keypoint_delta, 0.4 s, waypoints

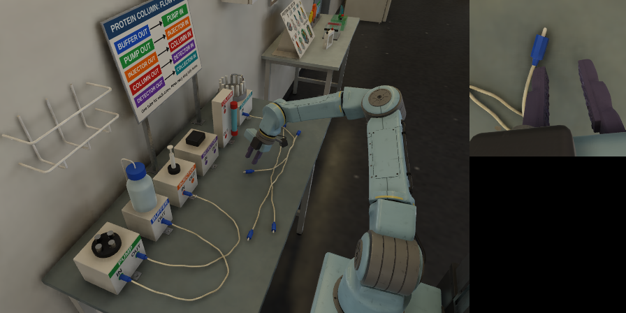R 57 772 903, -39 91 -13, -58 -13 80, 27. Base. Camera 821, -1 64 77, 100 2 0

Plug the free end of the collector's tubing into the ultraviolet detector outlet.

R494511462478500527518504544 B500500500
